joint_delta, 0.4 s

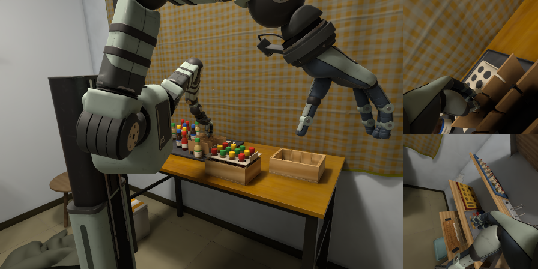R joints 166 -15 -45 110 -47 -25 0, 470 -305 379, 0 0 -100, 100 0 0, 81, tips 13 -10 103, 18 89 104, 3 90 105, -11 90 102. L joints 148 54 -76 91 -30 7 -8, 202 724 81, 1 0 -100, -51 -86 0, 0, tips 13 -34 105, 20 -46 105, 5 -46 106, -8 -34 53. Torso joints 676. Base. Camera 310 -656 472, -11 96 -27, 99 10 -4

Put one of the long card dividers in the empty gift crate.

R500501500500500500500500 L519442465529481474516500t501490496i499504499m500505498r500500498 B500500500
